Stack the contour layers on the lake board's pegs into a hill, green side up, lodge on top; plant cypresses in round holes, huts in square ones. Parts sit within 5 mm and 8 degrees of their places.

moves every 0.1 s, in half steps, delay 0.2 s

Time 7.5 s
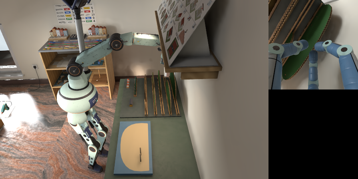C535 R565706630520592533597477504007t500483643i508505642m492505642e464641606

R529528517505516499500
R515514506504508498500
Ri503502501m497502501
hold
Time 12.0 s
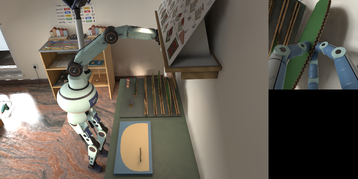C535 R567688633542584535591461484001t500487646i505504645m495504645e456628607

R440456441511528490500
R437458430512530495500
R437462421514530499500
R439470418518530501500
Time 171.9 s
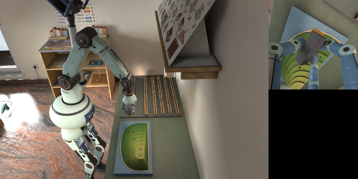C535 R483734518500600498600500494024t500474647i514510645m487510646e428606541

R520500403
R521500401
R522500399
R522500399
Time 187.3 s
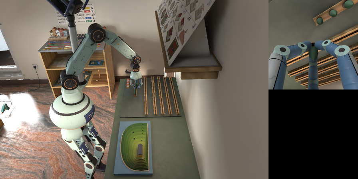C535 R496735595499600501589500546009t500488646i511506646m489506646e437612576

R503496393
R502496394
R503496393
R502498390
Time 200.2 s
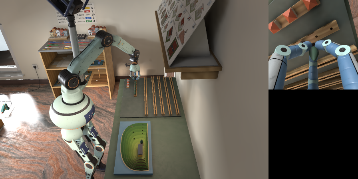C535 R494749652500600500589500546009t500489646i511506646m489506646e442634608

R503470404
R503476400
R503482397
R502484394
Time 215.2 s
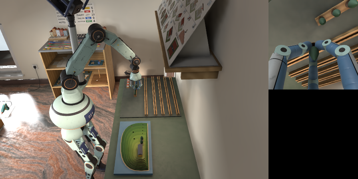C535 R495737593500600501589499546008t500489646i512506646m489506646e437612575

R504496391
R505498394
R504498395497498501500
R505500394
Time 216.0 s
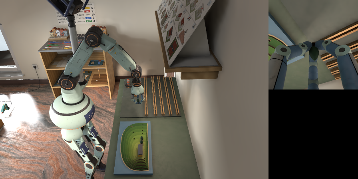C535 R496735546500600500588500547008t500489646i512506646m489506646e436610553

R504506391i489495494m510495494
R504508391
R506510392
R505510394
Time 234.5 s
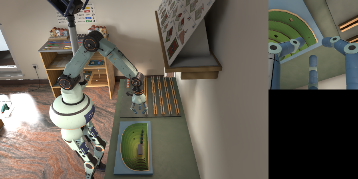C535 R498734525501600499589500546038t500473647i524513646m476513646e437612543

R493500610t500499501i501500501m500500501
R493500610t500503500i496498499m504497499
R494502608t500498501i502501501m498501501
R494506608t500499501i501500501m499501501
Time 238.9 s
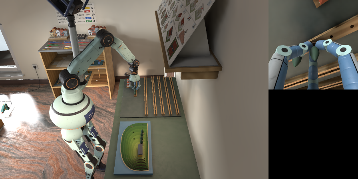C535 R492758626500600500589500546008t500490646i512507646m489506647e446628595

hold
hold
R500496500t500506497
R500488500
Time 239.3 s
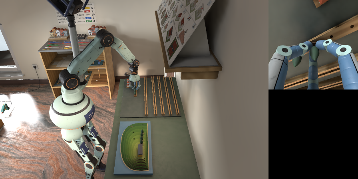C535 R492758626500600500589500546009t500490646i512507646m489506647e446628595

R501472498
R499458495
R501450479
R503446460
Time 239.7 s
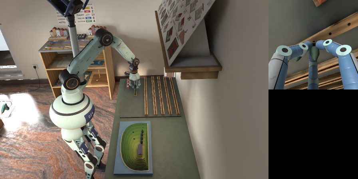C535 R492754625500600500589500546009t500490646i512507646m489506647e445626594

R505452436
R506460415
R507470402500500500500
R506478399i492496496m509495495
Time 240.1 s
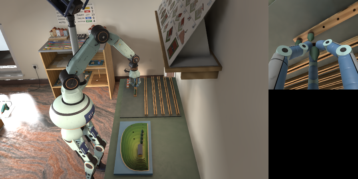C535 R493743614500600500589500546009t500490646i512507646m489506647e440618587

R506484395t500507497i491496495m510494494
R508490396i490495494m511494493
R509492394t500508496i489495494m512493493
R506496395
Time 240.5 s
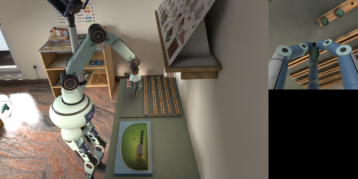C535 R495738589501600501589499546008t500490646i512507646m489506647e437611572

R508498393
R506500395
R508500393
R508502396
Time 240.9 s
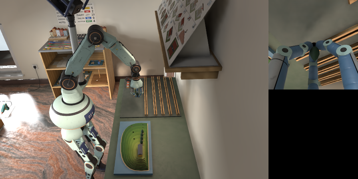C535 R496737568500600501589499546008t500490646i512507646m489506646e437610563

R508506393
R508508393
R508508396
R507510397
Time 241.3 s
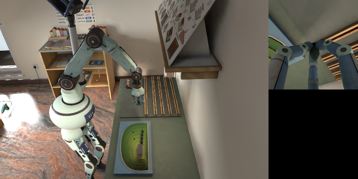C535 R497738545500600501589499546008t500490646i512507646m489506646e438611553

R508512396
R508516396
R506520399
R508522405
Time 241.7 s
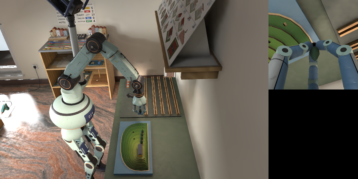C535 R499741522500600501589499546008t500490646i512507646m489506646e440615542

R506522422
R504520438
R505514461
R502510480
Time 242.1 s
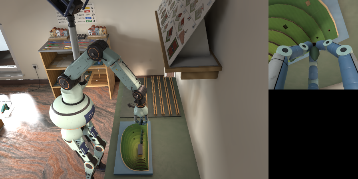C535 R500745502500600501589499546008t500490646i512507646m489506646e444622531

hold
hold
R500500500
hold
hold
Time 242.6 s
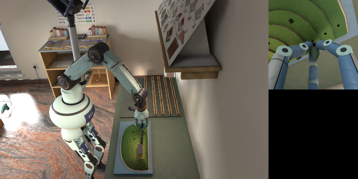C535 R500747498500600501589499546008t500490646i512507646m489506646e445624528

R500504500
R501506498
R501508498
R501508498
R501510498i489495495m512494493
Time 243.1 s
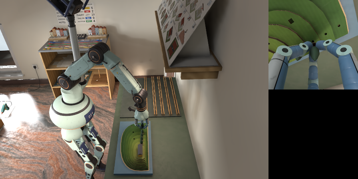C535 R501748498500600501589499546008t500490646i512507646m489506646e445625528

R499510497
R499508497
R501508498
R501510498
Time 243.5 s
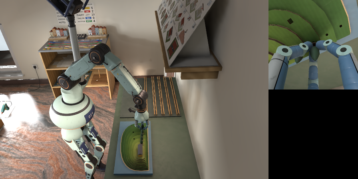C535 R501750497500600501589500546008t500490646i512507646m489506646e446626527

R501510498
R500510500
R500510500
R500508500
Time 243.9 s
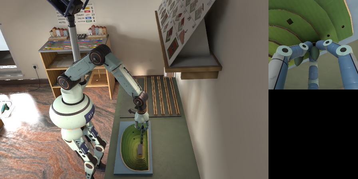C535 R501752497500600501589500546008t500490646i512507646m489506646e447627526

R500506500
hold
hold
R500500500
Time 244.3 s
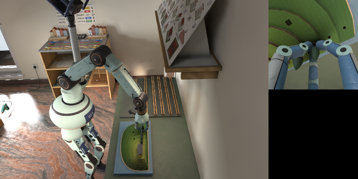C535 R501754497500600500589499546008t500490646i512507646m489506646e447628526

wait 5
Rt500503499i494498498m507497497
R502500501t500501500i499500500m501500500
Rt500498500i502501500m498501500
Rt500496500i504502500m496502500
Rt500495499
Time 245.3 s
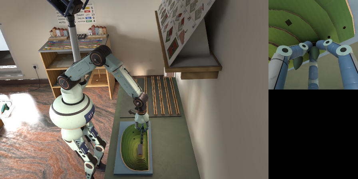C535 R501753497500600500589499546011t500489647i513508647m488507647e447628526

Rm497502500
Rt500498500i499500500
hold
R500498500t500489501i507504500m491505500
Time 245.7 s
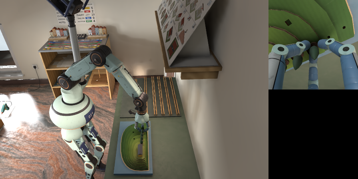C535 R501754497500600501589499546018t500484646i516510647m485509646e447628526

R500496500i509505500
R500488500i507504500m493504500
R498474499t500494500
R499462502t500496500
R499450509t500499500
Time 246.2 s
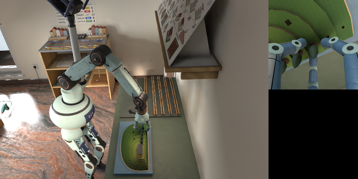C535 R501752497500600501589499546035t500475647i522513647m478513646e447628526

R498450527
R496456551
R493464575
R493474591
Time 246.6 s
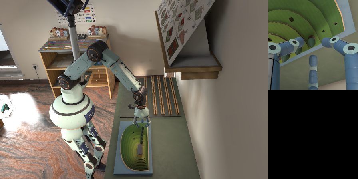C535 R501742500501600500589499546038t500472647i523514647m477514647e443621530

R491482602
R491488606
R492490604t500502499i498498499m502498499
R492494604t500506498i493496497m507496497
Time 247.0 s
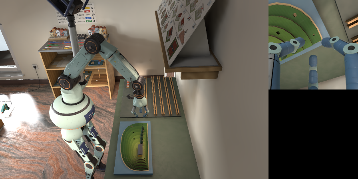C535 R499736522501600500589500546038t500473647i523514647m477514647e438613543

R491496606t500502500i498499500m502499500
R491498606t500503499i496497499m504498499
R494500605t500498501i503502501m497502501
R494500605t500502499i498499499m502499499
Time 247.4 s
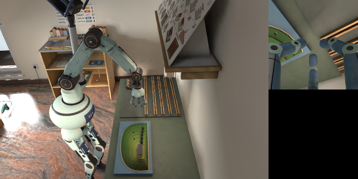C535 R497734543500600500589500546029t500477645i519511645m481511645e436610551

R491504606t500498501i502501501m498501501
R490506603t500502500i497498500m503498500
R491510606t500504499i493496498m507496498
R494512605t500508497i490494496m510494496
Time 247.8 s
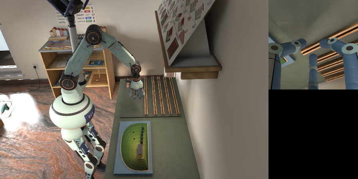C535 R496735566500600500589500546029t500477646i519511645m480511645e435609561

R492516604t500498501i503502501m497502501
R492520604
R494526601
R492534595
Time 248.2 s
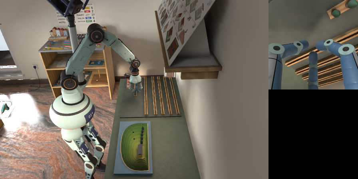C535 R494737589500600500589500546016t500481644i513507643m487508643e437611572

R494538580
R495540560
R495536539
R498524522500500500500
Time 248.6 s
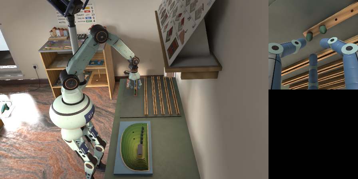C535 R493744610500600500589500546031t500476647i520512646m480512646e440617584

R499512509
hold
hold
hold
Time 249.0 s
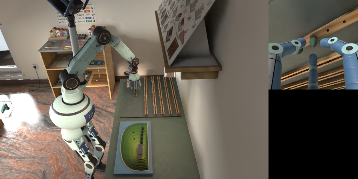C535 R492750616500600499589500546031t500476647i520512646m479512646e443621588

R501508498
R501514498502498501500
R500520500
R498524499
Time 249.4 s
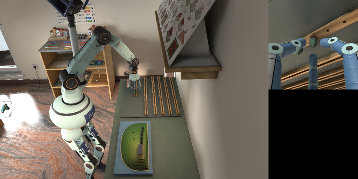C535 R492751616500600500589500546031t500476647i520512646m479512646e443622588

R500524500
R500522500
R500518500
R500512500
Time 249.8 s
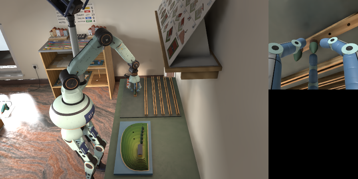C535 R492756616500600500588500547031t500476647i520512646m479512646e445624589

hold
R500502500
Rt500505500i496498500m504498500
hold
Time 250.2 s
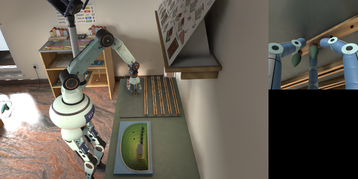C535 R492758616500600500588500547031t500476647i520512646m479512646e446626590

Rt500505500i496498500
Rt500505500i496498500m504498500
Rt500505500i496498500m504498500
Rt500505500i496497500m504498500
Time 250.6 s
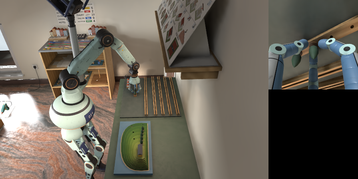C535 R492759616500600500588500547023t500481647i517510646m483510646e447626590

Rt500505500i496497500m504497500
Rt500505500i496497500m504497500
Rt500503500i496498500m504497500
Rt500502499i497499499m502499499
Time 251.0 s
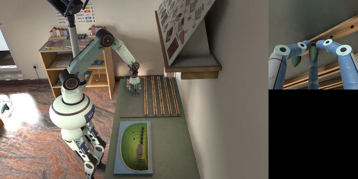C535 R492759616500600500588500547012t500487647i513507647m487508647e447626590

Rt500505497i493496496m506497496
Rt500508495i490494493m510494493
Rt500509495i489494493m511494493
Rt500508496m510494494
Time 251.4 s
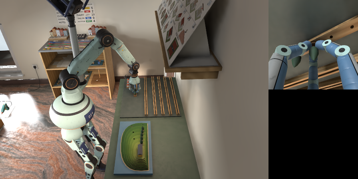C535 R492759616500600500588500547010t500488647i511506647m488507646e447626590

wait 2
R500494500
R501488498
R499474497
R500460496
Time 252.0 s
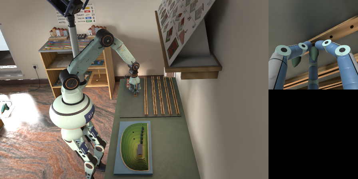C535 R492758616500600500588500547009t500489646i511506646m489507646e446626590

R502450485
R503448467
R503452444
R508460423
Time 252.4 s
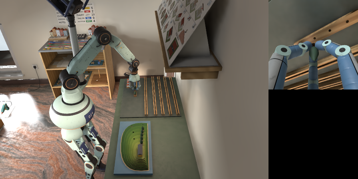C535 R492750614500600501588500547009t500489646i511506646m489507646e443621587

R510470408
R509478403
R510486401
R508490400
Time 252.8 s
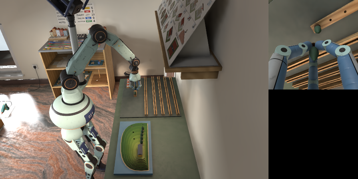C535 R494741598500600501588500547009t500489646i511506646m489507646e439614577

R510494397498502499500
R510498397
R510500401
R511502399
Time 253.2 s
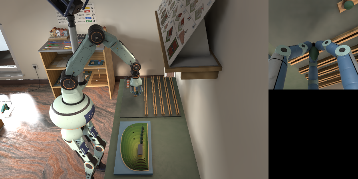C535 R495738576500600501589499546009t500489646i511506646m489507646e438611566

R511506399
R510508401
R509508398
R509512398
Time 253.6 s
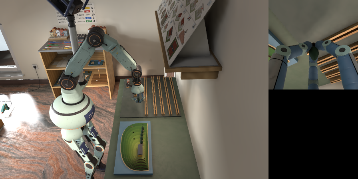C535 R497739554500600501589499546009t500489646i511506646m489507646e439612555

R510514401
R510518404
R509522406
R509524410
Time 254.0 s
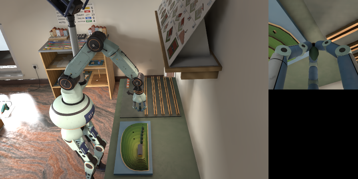C535 R499741531500600501589499546009t500489646i511506646m489507646e441615545

R508522428
R506522443
R504518463t500507497m510495495
R502510480498502499500
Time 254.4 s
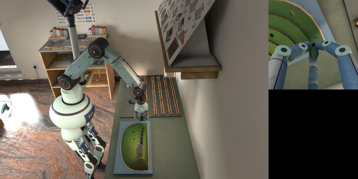C535 R501746512500600501589499546009t500489646i511506646m489507646e445621535

R501504491
hold
hold
hold
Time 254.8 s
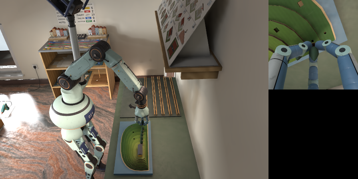C535 R501749507500600501589499545009t500489646i511506646m489507646e446624532

R500502500
R500504500
R501508498
R501510498
R501510498
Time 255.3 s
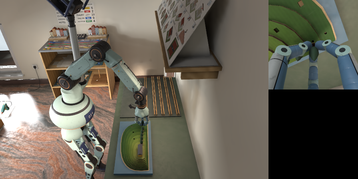C535 R501750506500600500589499545009t500489646i511506646m489507646e446624532

R501510498
R500512500
R500512500
R502510501
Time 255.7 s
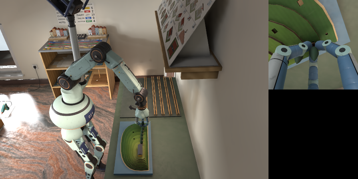C535 R502752506500600500589500545009t500489646i511506646m489507646e447625531

R500510500
R500510500
R500508500
R500498500
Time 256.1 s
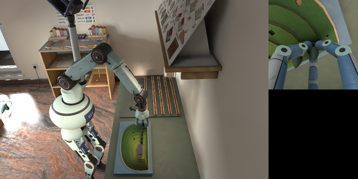C535 R502755506500600500589499545009t500489646i511506646m489507646e448627531

hold
hold
hold
hold
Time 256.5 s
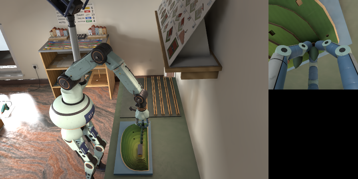C535 R502754506500600500589499545009t500489646i511506646m489507646e448627531

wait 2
R502502501
hold
R502502501
R499502502
R497504501
hold
